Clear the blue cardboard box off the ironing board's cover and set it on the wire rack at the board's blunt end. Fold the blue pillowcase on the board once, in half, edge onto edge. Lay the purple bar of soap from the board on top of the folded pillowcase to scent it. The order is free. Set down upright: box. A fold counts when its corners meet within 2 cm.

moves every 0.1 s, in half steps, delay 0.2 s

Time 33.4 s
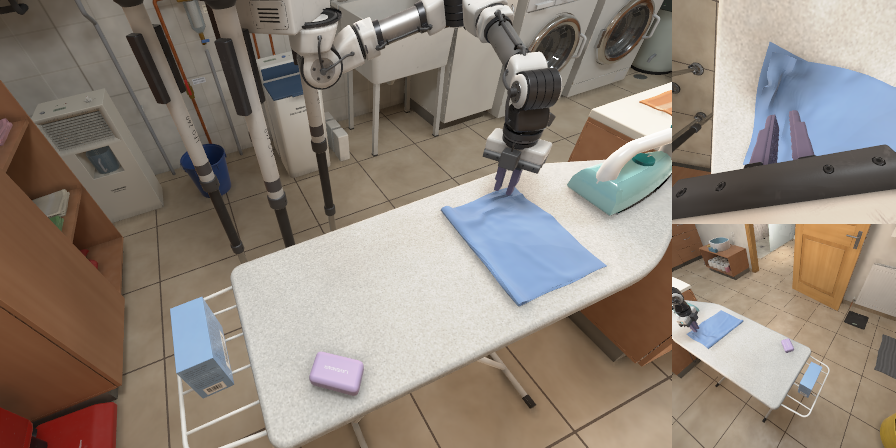C546 R575639398500600501575500434015e565566487

R423486420498528501500e494496423
R421486419498528501506e490498418
R423486420500528500500e486500416
R421488421500528500506e482502414
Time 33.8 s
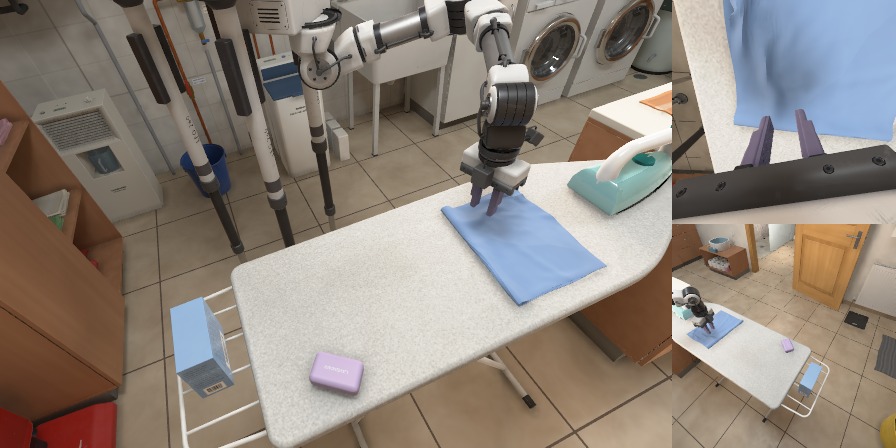C546 R558636382500600500560500420028e565565471

R421492421500528500500e478504415
R420494420498528501506e472506414
R420496420498528501500e468508415
R421498421500528500507e462510414
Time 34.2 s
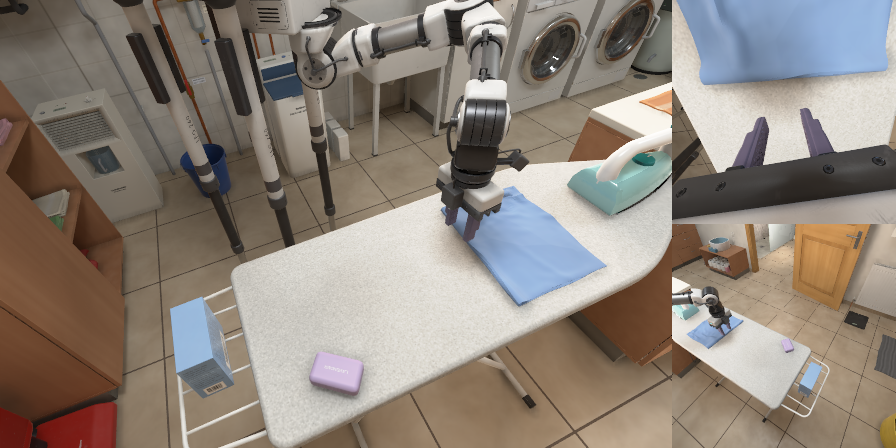C546 R542633366500600501543500410040e561565453

R423500420500528500500e457514413
R423504420500528500506e451514415
R421506421499528498500
R421506421499528498506
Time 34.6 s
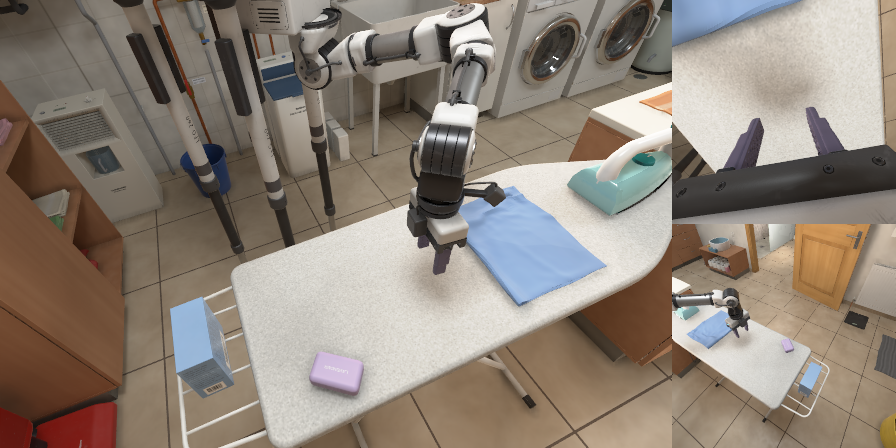C546 R525633349500600501523501403053e553567435

R421506421498528501500
R420506420498528501506e425516424
R421506421500528500500e414512426
R421504421499526498506
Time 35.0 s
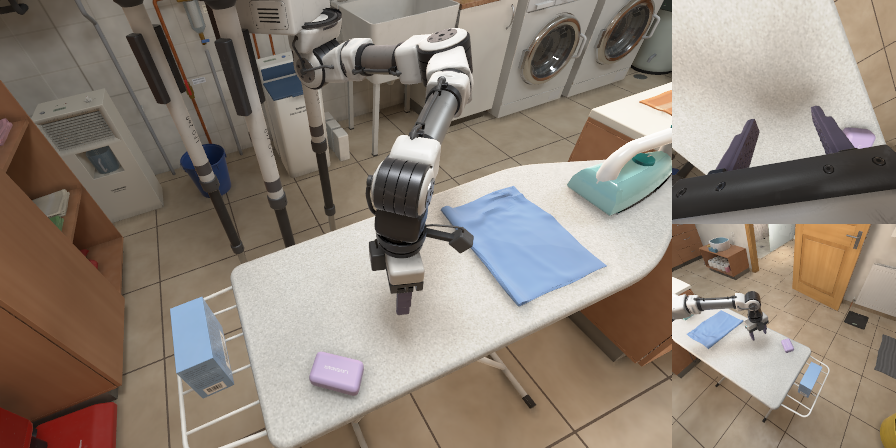C546 R508634333500600501503501400065e540572417

R426506425497526500500
R432506430497524500503
R445504444500520500500
R458502459500514500500
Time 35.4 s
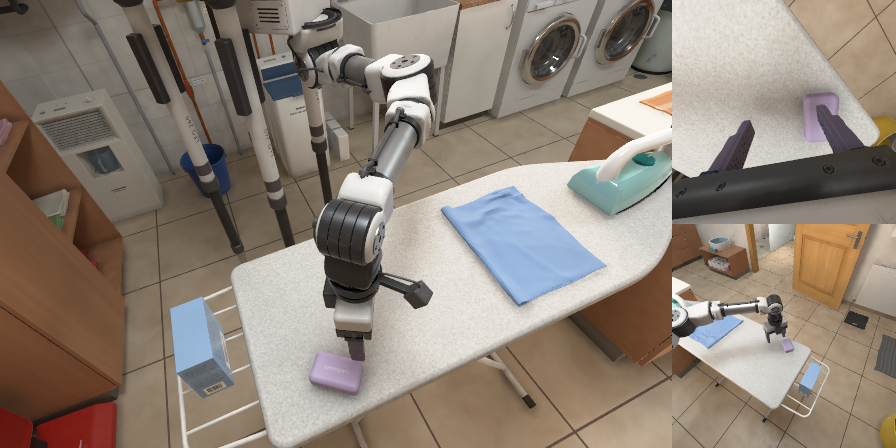C546 R492636317500600500483500401077e521576402

R479502478
R494500492497502500500
hold
hold
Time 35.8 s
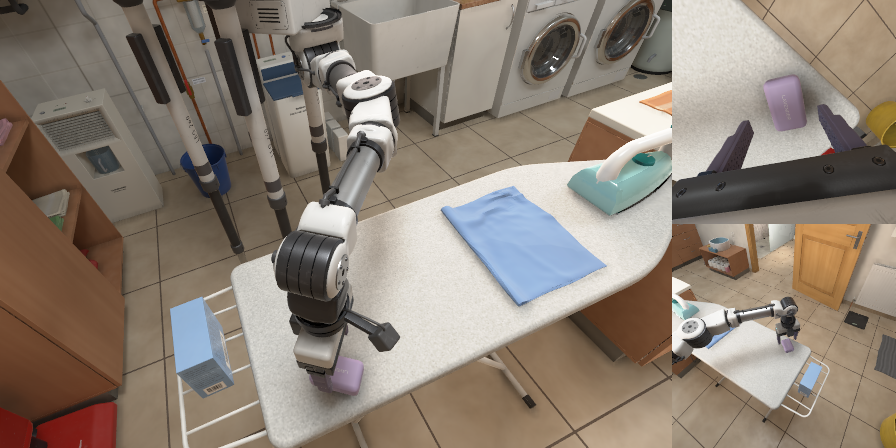C546 R482637308500600501473501404080e505579395

R500514500500500500494
R502532499500498500486
R502546499e500516497
R502548499500500500483
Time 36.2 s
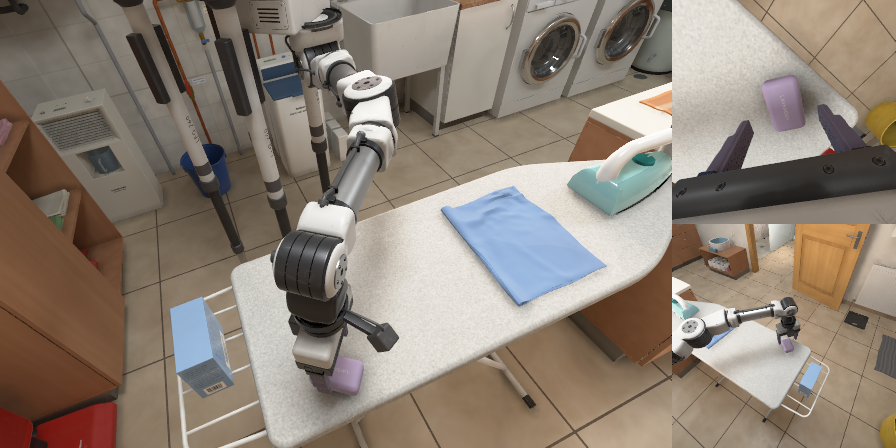C546 R482638308500600500473500404080e506580395

R500540500500500500500
R502532499
R502520499
hold
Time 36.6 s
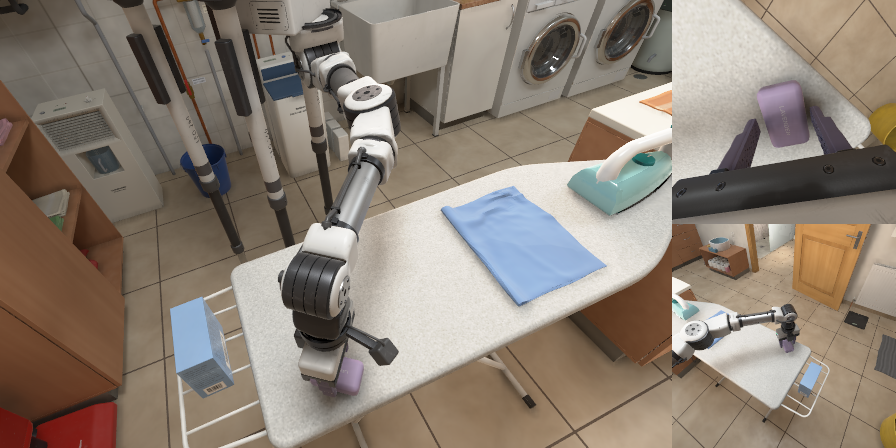C546 R483647308500600500473500404063e506584395

hold
hold
R498498501500500500496
R498496501
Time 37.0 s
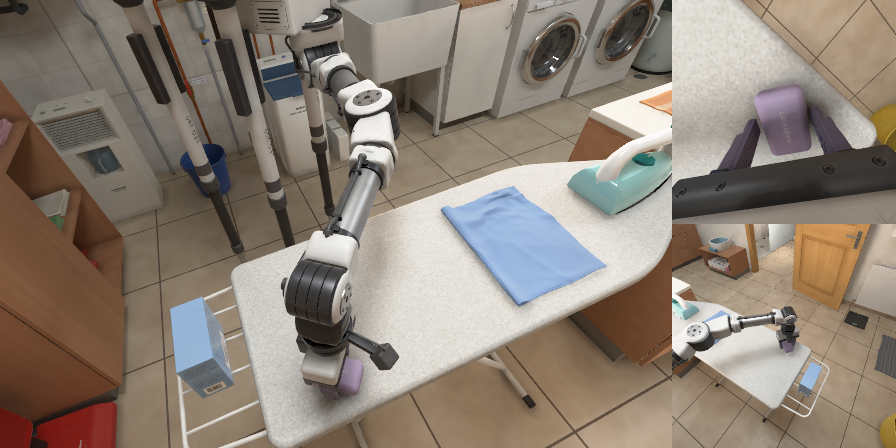C546 R483649308500600500473500404063e506585395

hold
hold
R500500500500500500496
R500500500500500500496
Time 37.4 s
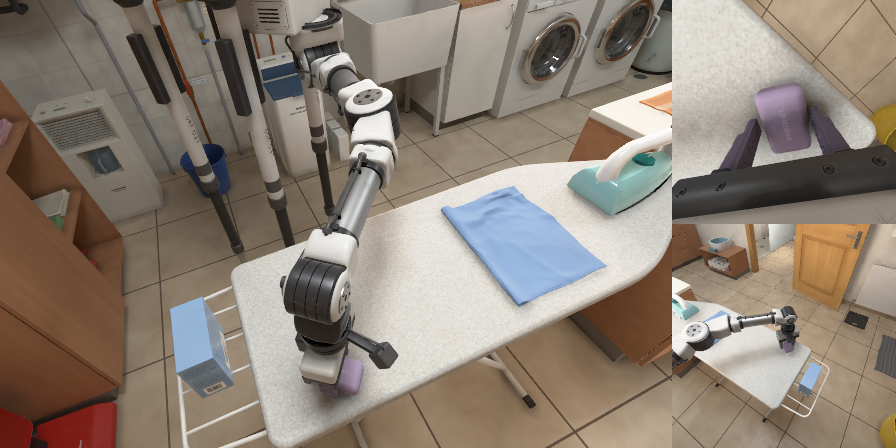C546 R483649308500600500473500404059e506585395

R500500500500500500496
R500500500500500500496
R500500500500500500496
hold
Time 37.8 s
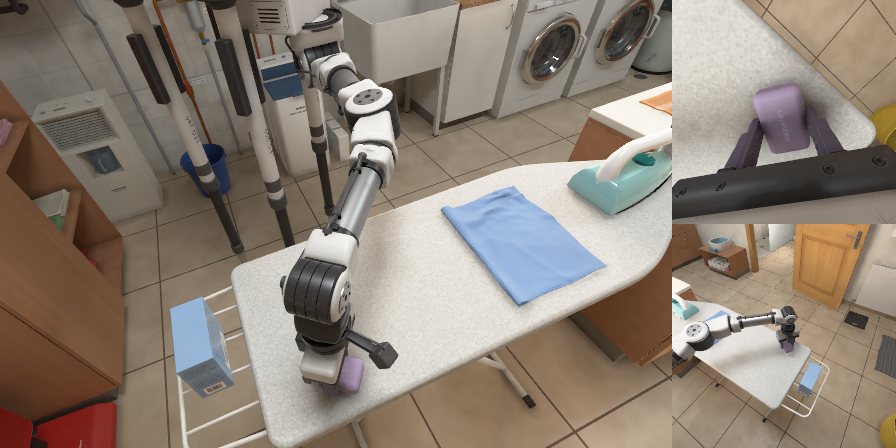C546 R483649308500600500473500404052e506585395

R500500500500500500496
R500498500
R500480500
R502458503
R514438512
R533434525
R558454542e575460539
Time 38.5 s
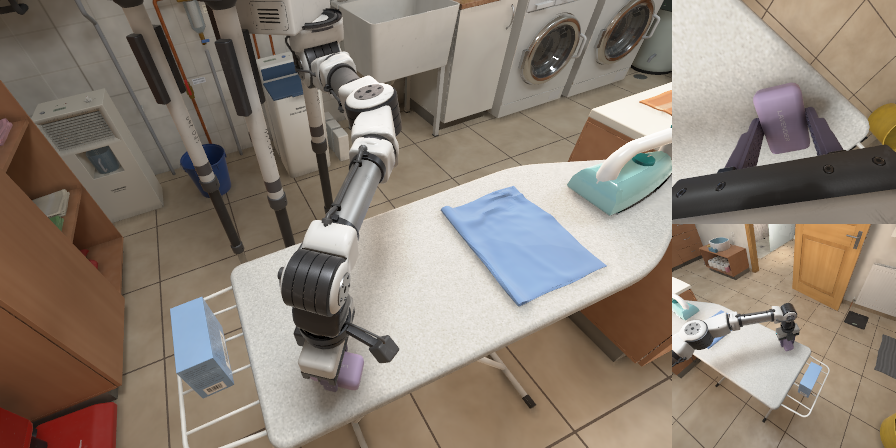C546 R483643308500600500473500404052e507583395

R578482560
R588498567
R590502566
R590504566e583486566
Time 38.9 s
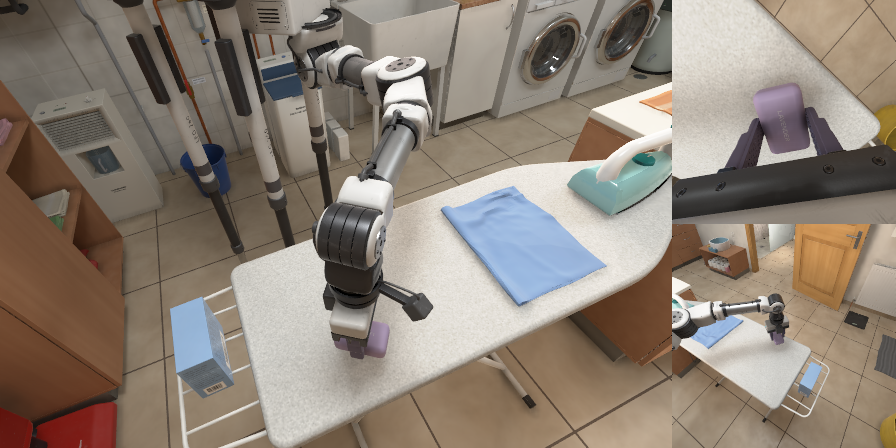C546 R496635318500600499473499404052e521575403

R588502567
R588502567
R588502567502500499500
R588502567e555492569
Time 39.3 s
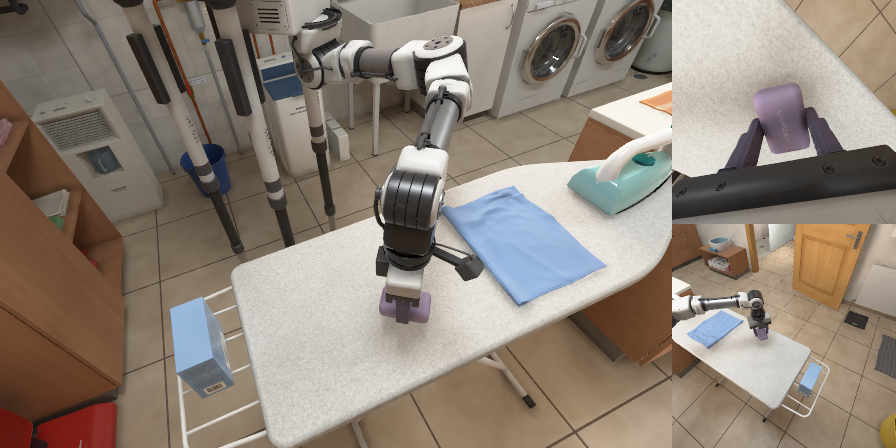C546 R515636332500600499473499404052e540573416

R588500567e550490572
R590500566e545494569
R588502567e542498571
R588502567e536496570
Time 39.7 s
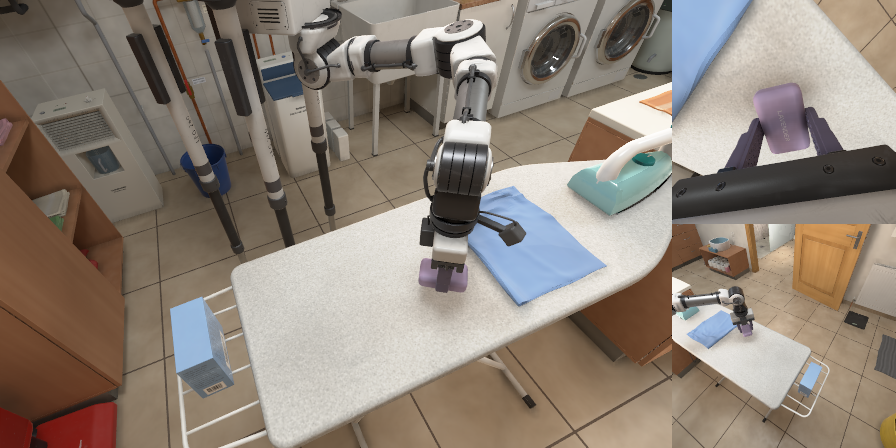C546 R533636345500600499473499404052e552572432

R588502567
R588500567503500500500
R588500567
R587500565e519498563
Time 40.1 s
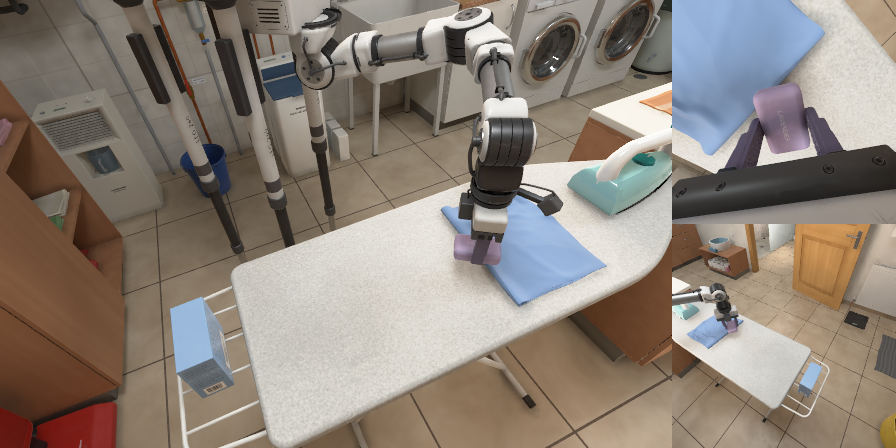C546 R552636359500600499473499404052e560572447

R586504564e516498563
R575518556e513508552
R558536547e511516539
R534544527
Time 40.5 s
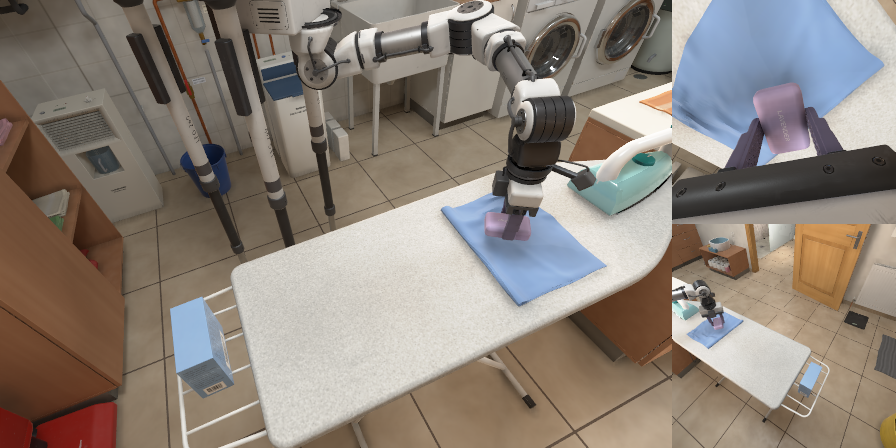C546 R570637372500600500473500404052e565572461

R515538511
R504524502
hold
hold
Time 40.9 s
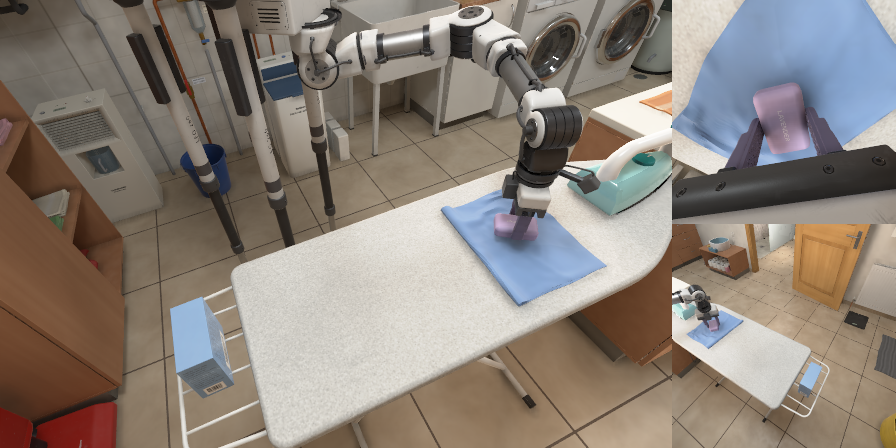C546 R576645377500600500473500404052e567576466

hold
hold
R500506500
R500512500
R500514500
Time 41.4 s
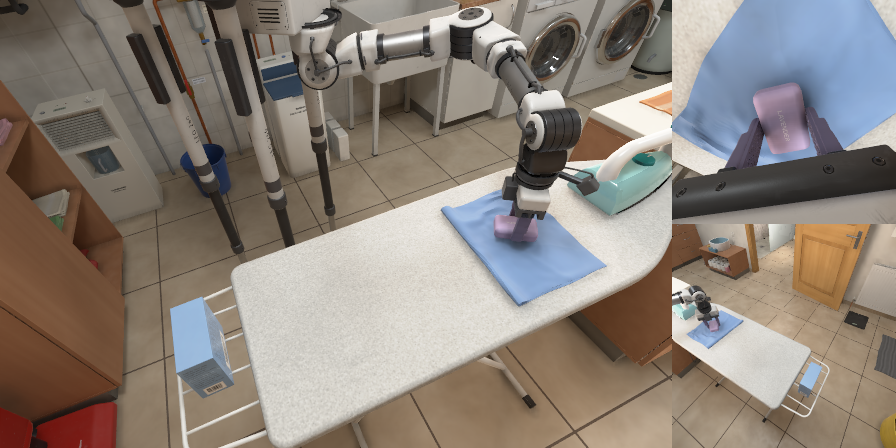C546 R577646377500600500473500404052e567577466

R500512500
hold
R500506500
hold
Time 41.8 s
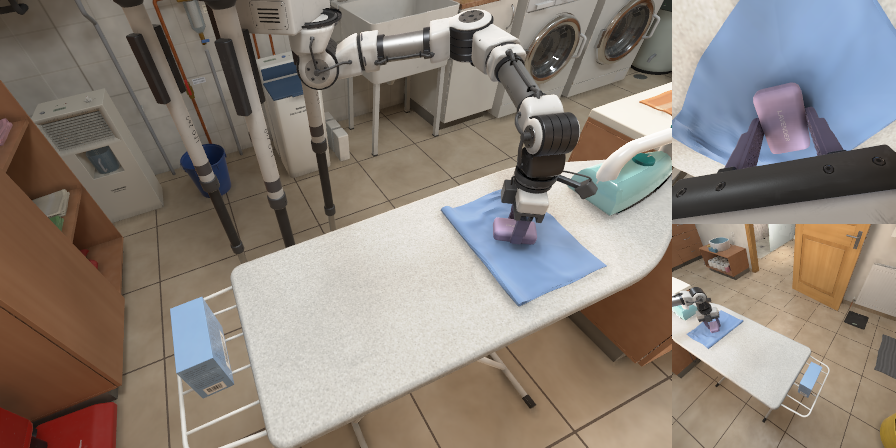C546 R577648377500600500473500404052e567578466

hold
R500500500
hold
hold
hold
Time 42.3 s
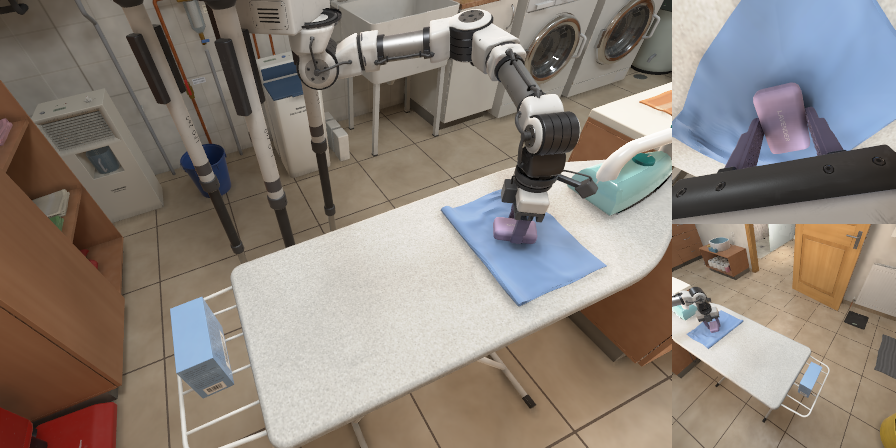C546 R577647377500600500473500404052e567578466

hold
hold
R500502500500500500524
hold
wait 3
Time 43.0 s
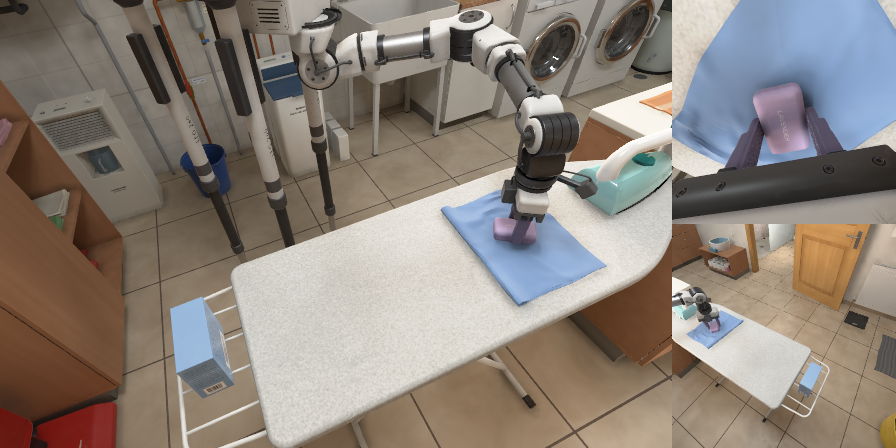C546 R577648377500600500473500404052e567578466

hold
R500490500
R499474498
R497452500
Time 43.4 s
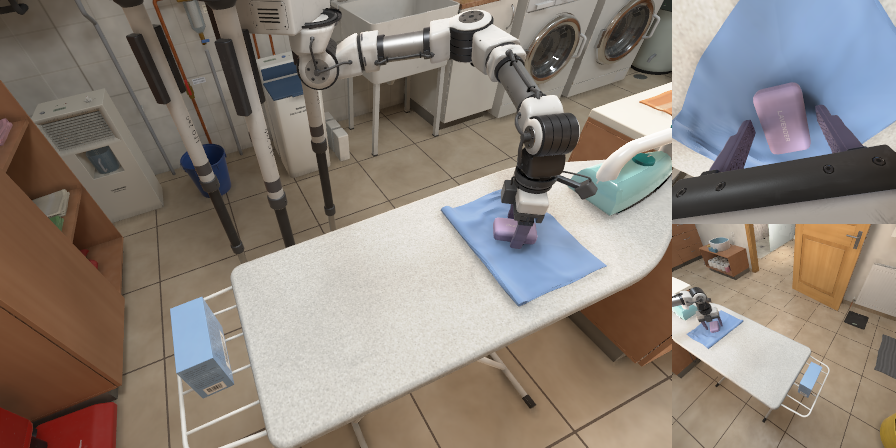C546 R577648377500600500473500404076e567578466

R495430504
R487420512e493454515
R473420527e492448530
R461428538
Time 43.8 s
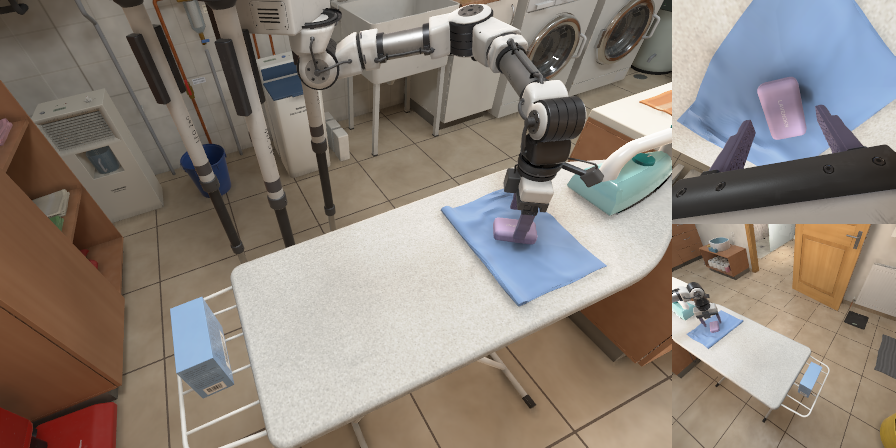C546 R576639377500600500473500404076e566574467

R456442544
R459456542
R466466535
R479478522
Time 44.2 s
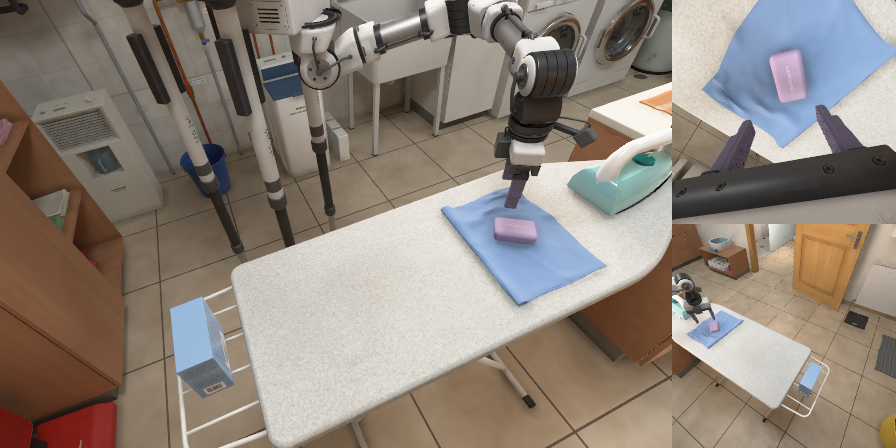C546 R569624384501600500473500404076e565565475

R490490510
R497500502
hold
hold
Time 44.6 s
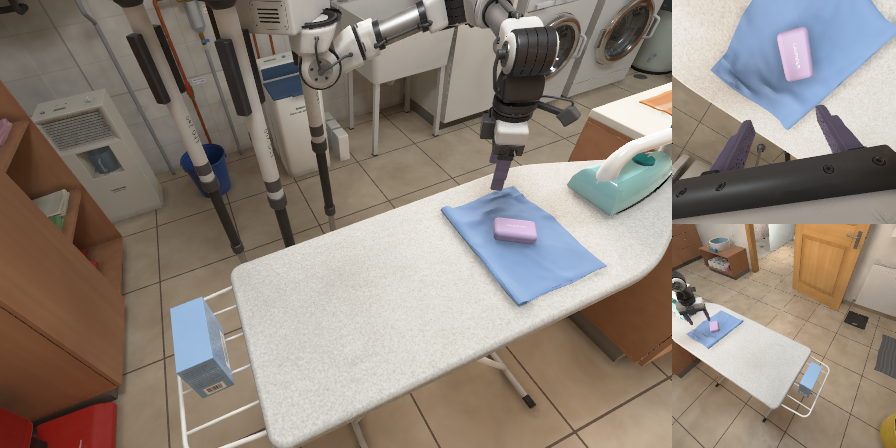C546 R564618390501600500473500404076e564562480

hold
hold
hold
hold
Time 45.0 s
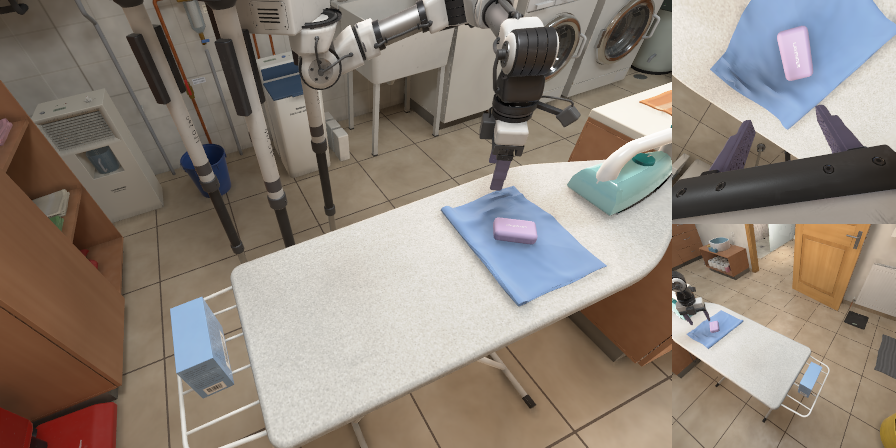C546 R564619390500600500473500404076e564562480

hold
hold
hold
hold
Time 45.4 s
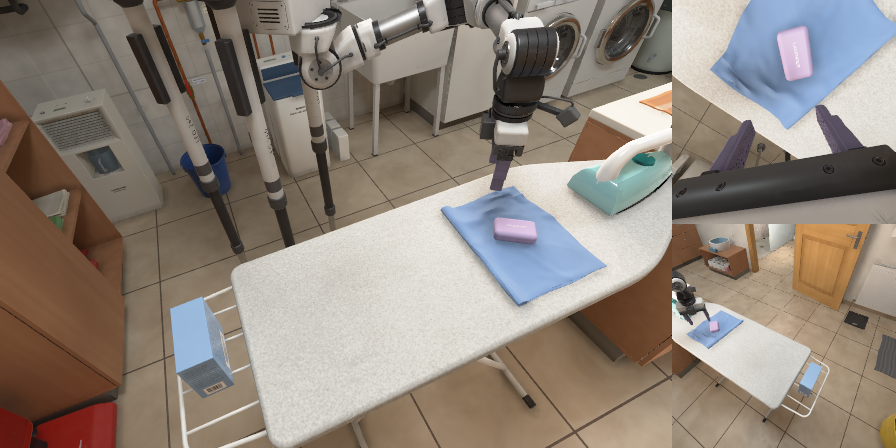C546 R564619390500600500473500404076e564562480

done
